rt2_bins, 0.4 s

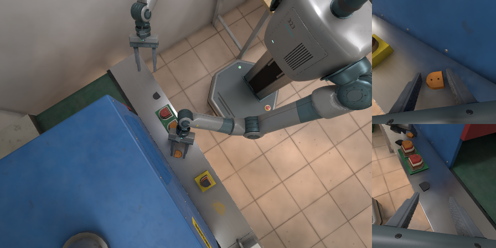R 594 -345 135, 39 56 -73, 82 -57 0, 68. L 700 112 19, 49 50 -72, 71 -70 0, 57. Base. Camera 640 79 1143, -6 -8 -100, -84 54 1

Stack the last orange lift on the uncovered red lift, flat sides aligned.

0 128 128 128 128 128 128 119 128 128 128 128 128 128 220 128 128 128
